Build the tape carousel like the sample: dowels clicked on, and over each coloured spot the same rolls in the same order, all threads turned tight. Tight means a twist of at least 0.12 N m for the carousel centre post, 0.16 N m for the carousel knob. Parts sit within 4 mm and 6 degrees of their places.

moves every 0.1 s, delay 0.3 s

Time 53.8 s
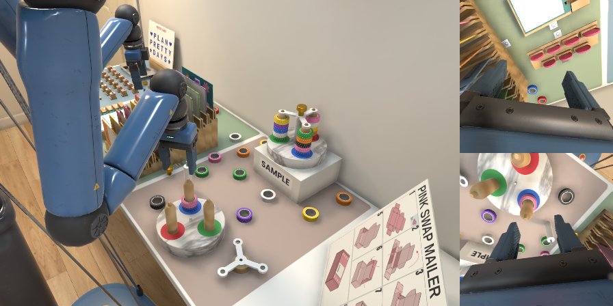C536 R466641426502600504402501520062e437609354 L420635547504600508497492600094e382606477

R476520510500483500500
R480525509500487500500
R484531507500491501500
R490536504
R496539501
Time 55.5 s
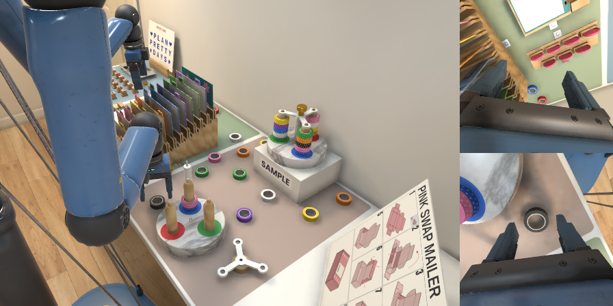C536 R448673434500600500401500483065e444609354 L420635547504600508497492600094e382606477

R500503500
hold
hold
R500499500500500500483
R500500500
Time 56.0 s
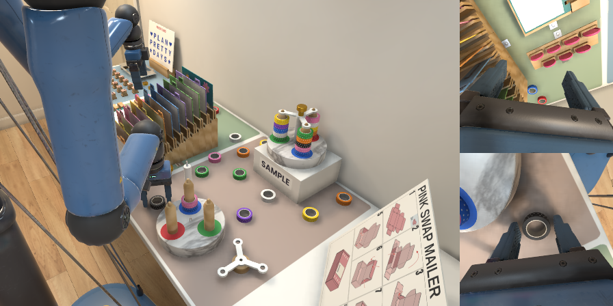C536 R448678434500600500401500483056e444610355 L420635547504600508497492600094e382606477

hold
hold
R500501500500500500496
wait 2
R500487500
R500473500
R501462499
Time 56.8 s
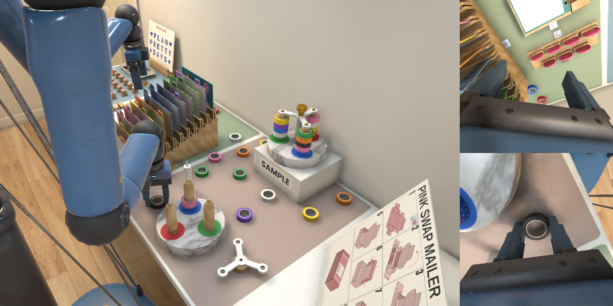C536 R448678434500600500401500483043e444610355 L420635547504600508497492600094e382606477

R504455498
R509453496
R514455494
R523462490
R532469487
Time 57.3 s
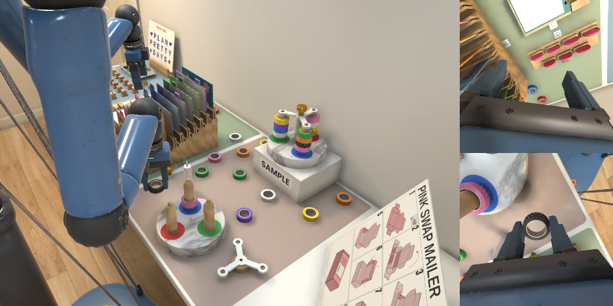C536 R450657433500600501401500483043e443609354 L420635547504600508497492600094e382606477

R538478484501500499500
R540487483502500498500
R532497486
R521504490499500499500
R511504495
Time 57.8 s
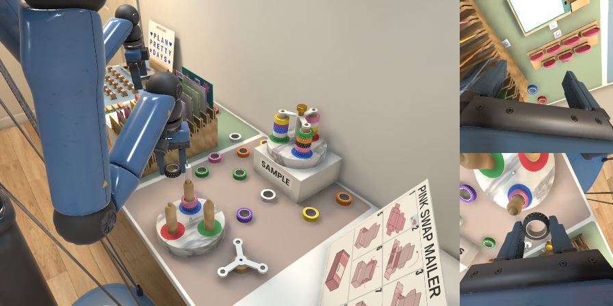C536 R467642426500600503401501483043e436609355 L420635547504600508497492600094e382606477

R504502499
hold
hold
R500507500499500500500
R500516500499500501500
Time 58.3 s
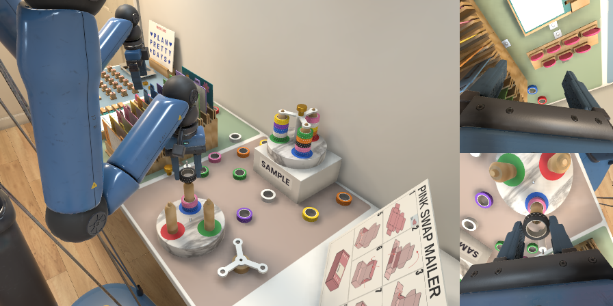C536 R473644423501600502401501483043e434609356 L420635547504600508497492600094e382606477

R500522500499500501500
R500526500
R500528500
R500527500
R500519499
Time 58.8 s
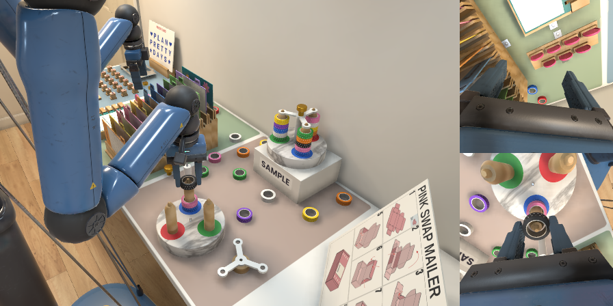C536 R473653423500600500401500483043e434609355 L420635547504600508497492600094e382606477

R500509500500500500511
R500503500
R500501500
hold
R500500500
